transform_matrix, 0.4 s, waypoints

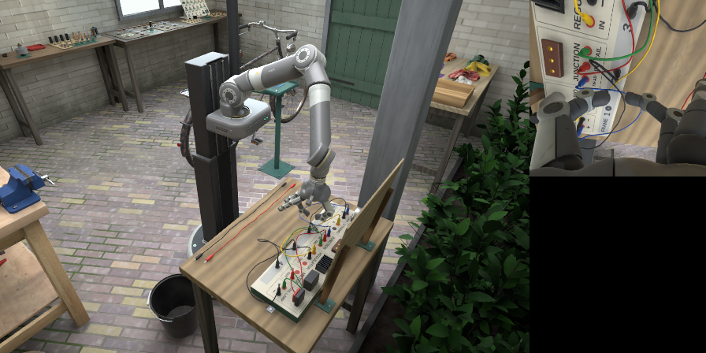R 590 -223 108, -1 -3 -100, -99 -10 1, 22, tips 0 -24 158, 30 124 157, 0 21 160, -30 124 158. Base. Camera 973 -1177 1039, -43 68 -59, 84 54 1
matrix: 0.100 -0.995 -0.011 0.590 -0.995 -0.100 -0.028 -0.223 0.026 0.014 -1.000 0.108; gripper: 0.022; thumb: 0.000 -0.024 0.158; index: 0.030 0.124 0.157; middle: 0.000 0.021 0.160; ring: -0.030 0.124 0.158
base: 0.000 0.000 0.000

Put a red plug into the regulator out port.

matrix: 0.073 -0.996 -0.041 0.532 -0.985 -0.066 -0.158 -0.295 0.154 0.052 -0.987 0.146; gripper: 0.019; thumb: 0.000 -0.023 0.158; index: 0.030 0.125 0.157; ring: -0.030 0.125 0.157
